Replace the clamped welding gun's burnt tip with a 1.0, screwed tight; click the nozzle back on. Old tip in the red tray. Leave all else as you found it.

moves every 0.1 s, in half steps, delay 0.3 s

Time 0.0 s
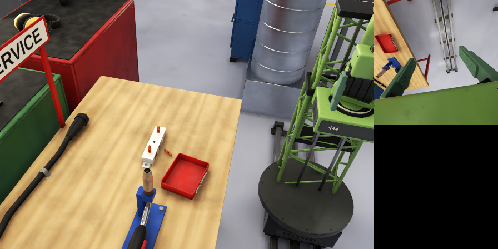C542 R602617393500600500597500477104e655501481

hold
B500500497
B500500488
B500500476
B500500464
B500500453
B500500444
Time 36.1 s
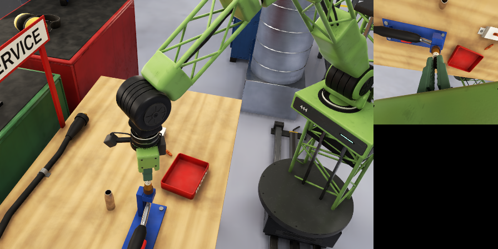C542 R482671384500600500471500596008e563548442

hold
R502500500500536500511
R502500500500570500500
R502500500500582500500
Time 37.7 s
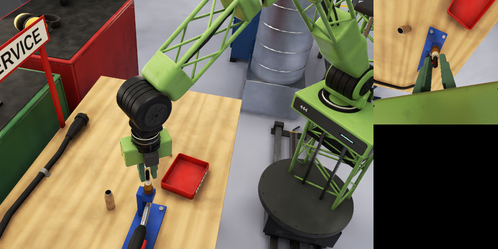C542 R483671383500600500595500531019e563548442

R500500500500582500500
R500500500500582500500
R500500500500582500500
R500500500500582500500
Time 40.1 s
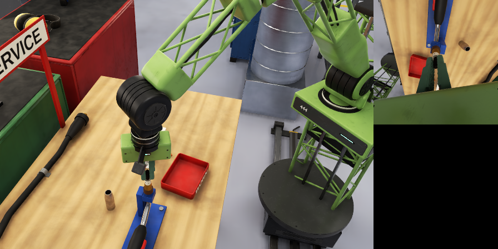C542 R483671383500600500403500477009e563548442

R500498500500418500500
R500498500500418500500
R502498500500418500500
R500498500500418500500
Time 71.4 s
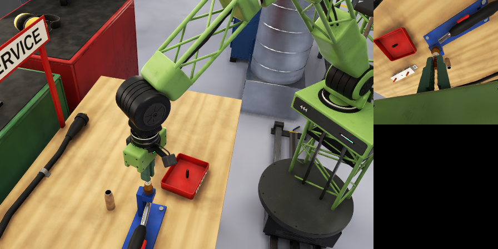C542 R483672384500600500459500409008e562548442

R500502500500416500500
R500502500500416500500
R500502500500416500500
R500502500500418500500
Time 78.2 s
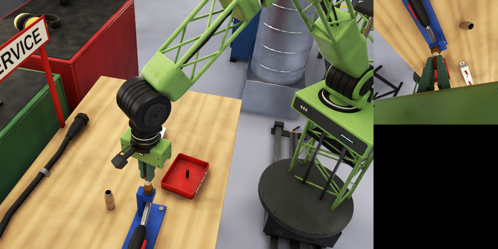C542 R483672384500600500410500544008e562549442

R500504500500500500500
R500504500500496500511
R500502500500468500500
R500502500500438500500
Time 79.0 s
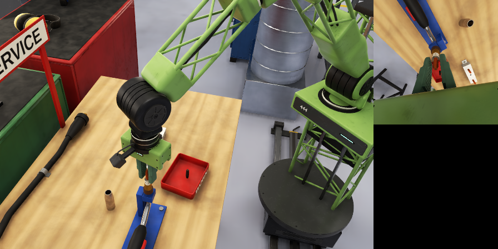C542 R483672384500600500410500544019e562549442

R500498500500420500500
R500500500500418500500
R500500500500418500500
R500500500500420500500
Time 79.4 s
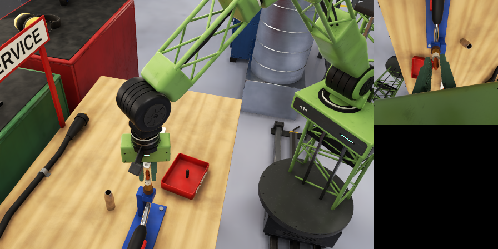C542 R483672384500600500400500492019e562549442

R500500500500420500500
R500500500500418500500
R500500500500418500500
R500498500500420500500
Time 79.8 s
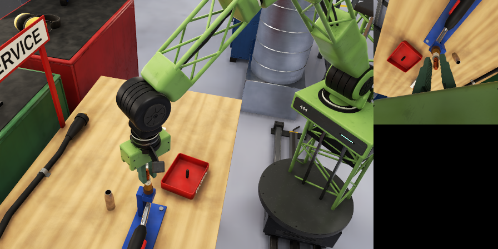C542 R483672384500600500428500430019e562549442

R500498500500420500500
R500500500500418500500
R500500500500418500500
R500500500500420500500
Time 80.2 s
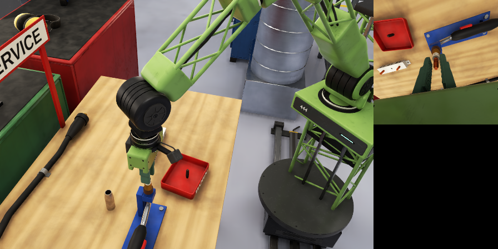C542 R483672384500600500481500402019e562549442

R500500500500420500500
R500500500502418500500
R500500500502418500500
R500500500500420500500
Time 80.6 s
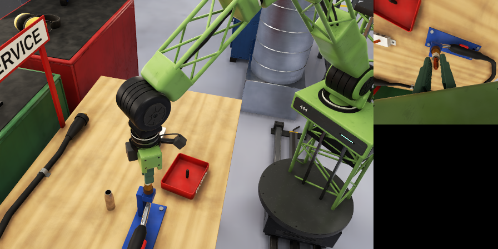C542 R483672384500600500541500409019e562549442

R500498500500420500500
R500498500500418500500
R500500500500418500500
R500500500500420500500
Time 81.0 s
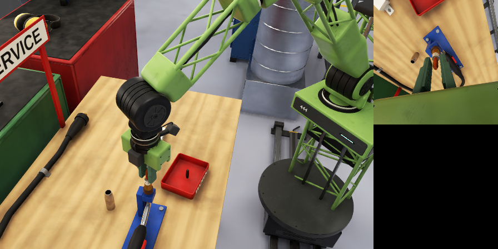C542 R483672384500600500586500449019e562549442

R500500500500420500500
R500500500500418500500
R500500500500418500500
R500498500500420500500
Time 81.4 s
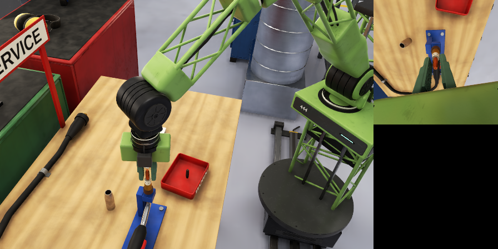C542 R483672384500600500600500508019e563548442

R500500500500420500500
R500500500500418500500
R500500500500418500500
R500500500500420500500
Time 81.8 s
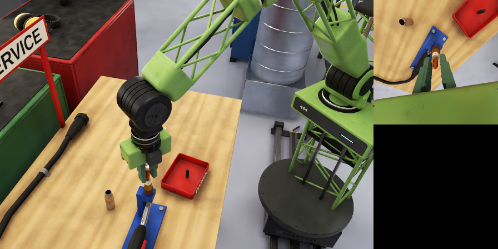C542 R483672384500600500577500563019e563548442

R500500500500436500481
R500500500500494500500
R500500500500552500500
R500500500500576500500
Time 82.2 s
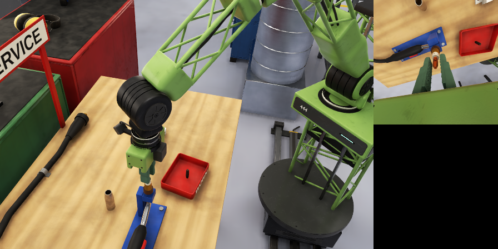C542 R483672384500600500534500594019e563548442

R500500500500582500500
R500498500500582500500
R500498500500582500500
R500498502500582500500
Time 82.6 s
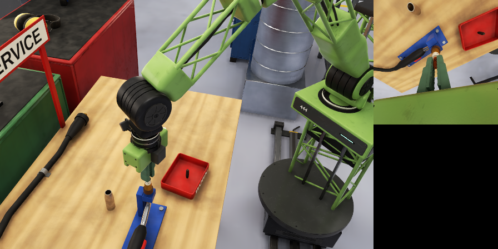C542 R483672384500600500560500580008e563548442

R500498502500580500500
R500498502500580500500
R500498502500582500500
R500498502500582500500
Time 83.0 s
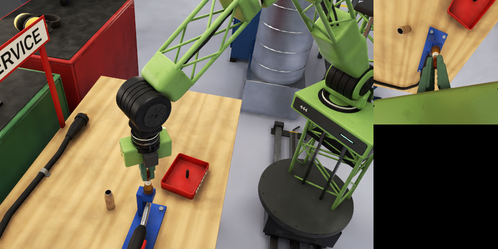C542 R483672384500600500595500531008e563548442

R500498502500580500500
R500498502500580500500
R500498502500582500500
R500498502500582500500
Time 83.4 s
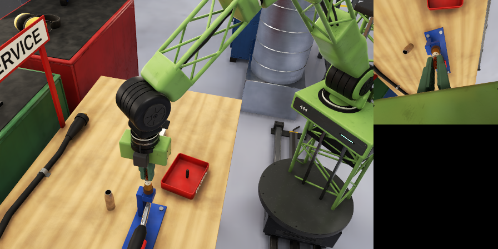C542 R482672383500600500598500478008e562549442

R502498502500580500500
R502498502500580500500
R502498502500582500500
R502498502500582500500
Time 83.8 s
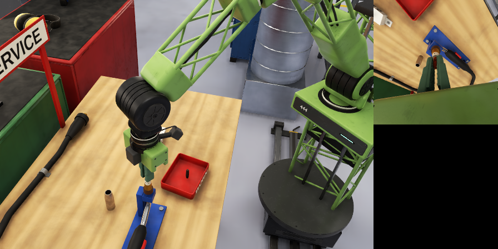C542 R482672384500600500561500421008e562549442

R502498502500582500500
R502498502500580500500
R502498500500580500500
R502498500500582500500
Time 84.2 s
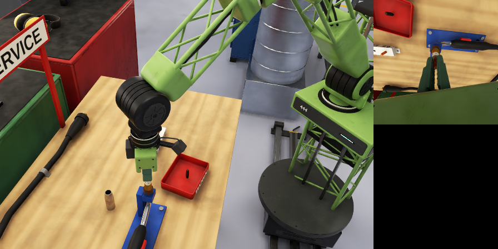C542 R482672384500600500505500400008e562549442

R502498500500582500500
R502498500500580500500
R502498500500580500500
R502498500500582500500
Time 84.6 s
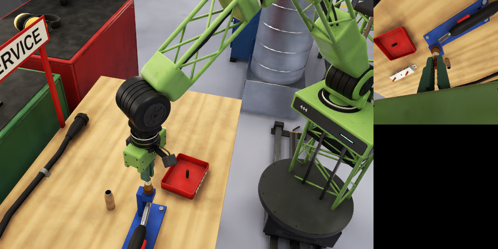C542 R482672384500600500446500416008e562549442

R502498500500582500500
R502498500500580500500
R502498500500580500500
R500498500500582500500
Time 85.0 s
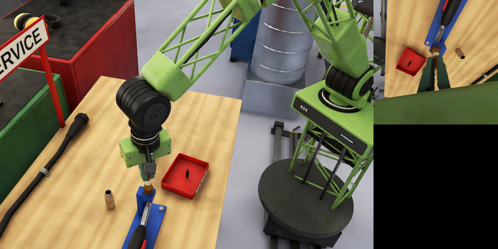C542 R482672384500600500411500455008e562548442

R500498500500582500500
R500498498500580500500
R500498498500580500500
R500498498498568500500
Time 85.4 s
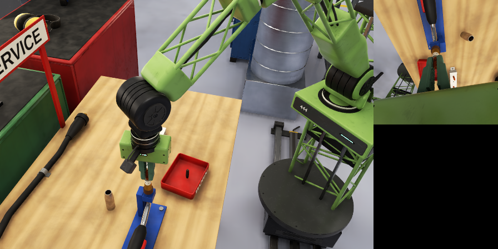C542 R483672384500600500402500522008e562548442

R500498500500538500500
hold
hold
hold
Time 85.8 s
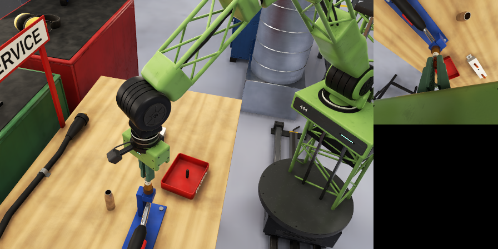C542 R483672384500600500426500568008e562548442

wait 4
R500498500500466500511
R500498500500432500500
R500498500500420500500
R500500500500420500500
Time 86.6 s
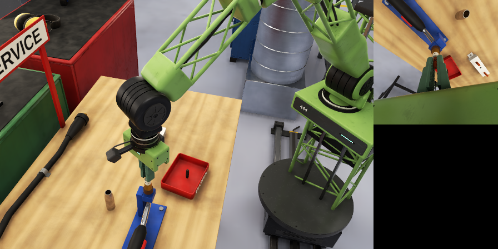C542 R483672384500600500428500569008e562548442

R500500500500418500500
R500500500500418500500
R500500500500420500500
R500500500500420500500
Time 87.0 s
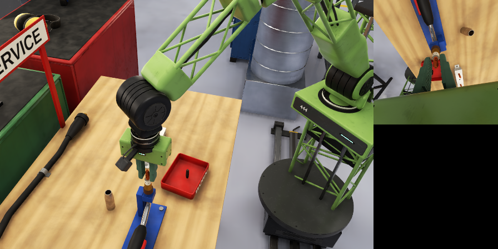C542 R483672384500600500404500528019e563548442

R500500500500418500500
R500500500500418498500
R502500500500420498500
R500500500500420500500
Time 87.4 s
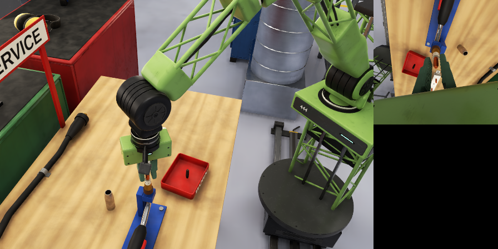C542 R483671384500600500408500461019e563548442

R500500500500418500500
R500500500500418500500
R500500500500420500500
R500498500500420500500
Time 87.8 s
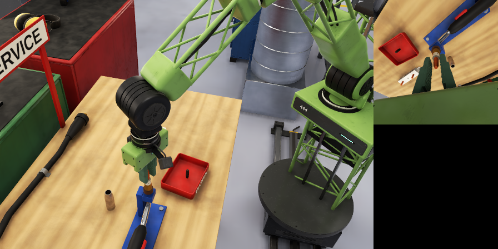C542 R483672384500600500447500415019e562548442

R500500500500418500500
R500502500500418500500
R500500500500420500500
R500500500500420500500
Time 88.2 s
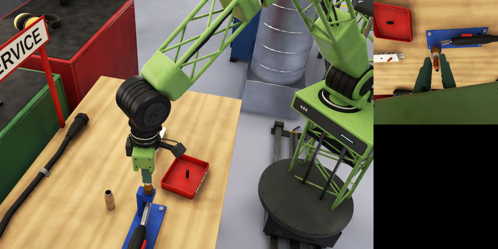C542 R483671384500600500506500400019e562548442

R500500500500418500500
R500500500500418500500
R500500500500420500500
R500500500500420500500
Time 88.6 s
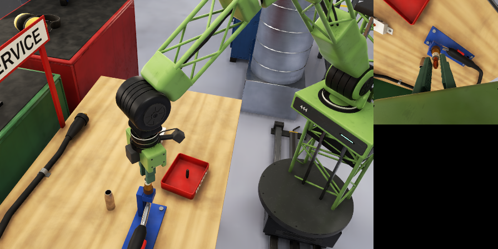C542 R483672384500600500562500421019e563548442

R500500500500418500500
R500500500500418500500
R500500500500420500500
R500500500500420500500
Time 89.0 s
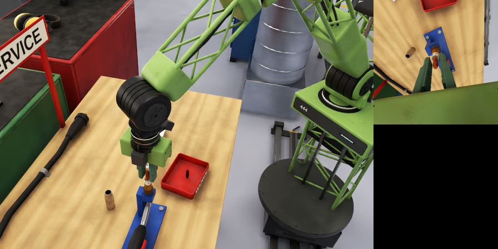C542 R483672384500600500596500471019e563548442

R500500500500418500500
R500500500500418500500
R500500500500420500500
R500500500500420500500
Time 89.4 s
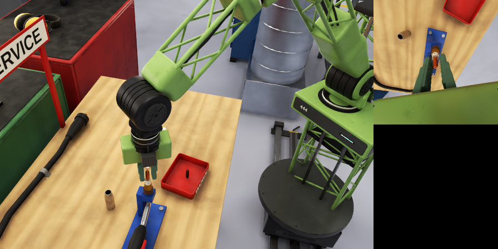C542 R483672384500600500595500532019e563548442

R500500500500420500500
R500500500500418500500
R500500500500438500481
R500500500500500500500
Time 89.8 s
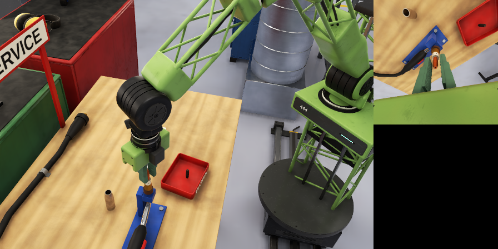C542 R483672384500600500560500580019e563548442

R500500500500556500500
R500500500500580500500
R500500500500582500500
R500500500500582500500
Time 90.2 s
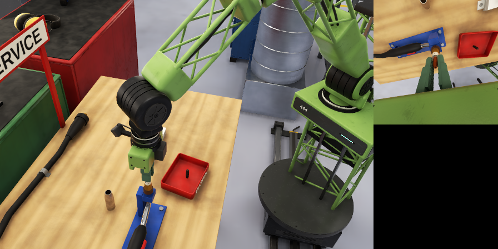C542 R483672384500600500528500596010e563548442

R500500502500582500500
R500500502500580500500
R500500502500580500500
R500500502500582500500
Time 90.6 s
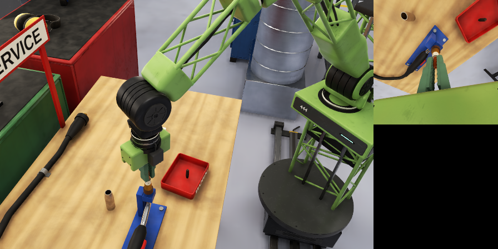C542 R483672383500600500573500569008e563548442

R500500502500582500500
R500500502500580500500
R500500502502580500500
R502500502502582500500
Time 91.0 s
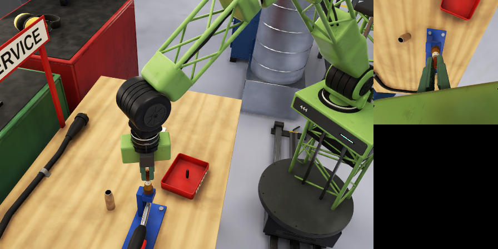C542 R482672383500600500600500507008e562548442

R502500502500582500500
R502500502500580500500
R502500502500580500500
R502500502500582500500
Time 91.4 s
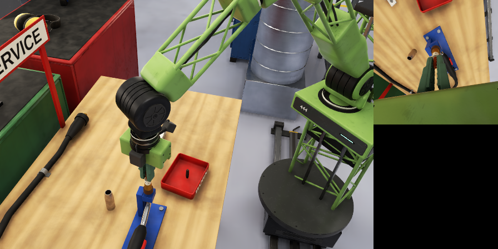C542 R482672383500600500589500455008e562549442

R502500502500582500500
R502500502500580500500
R502500502500580500500
R502500502500582500500
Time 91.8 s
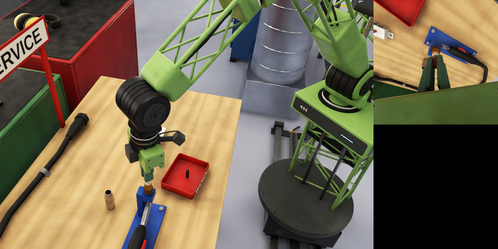C542 R482672384500600500540500409008e562549442

R502500500500582500500
R502500500500580500500
R502500500500580500500
R502500500500582500500
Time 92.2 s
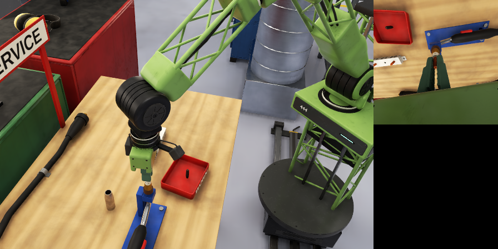C542 R482672384500600500481500402008e562549442

R502500500500582500500
R502500500500580500500
R502500500500580500500
R502500500500582500500
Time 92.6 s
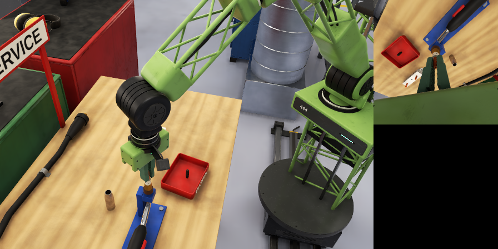C542 R482672384500600500433500425008e562549442

R502500498500582500500
R502500498500580500500
R502500498500580500500
R500500498500582500500
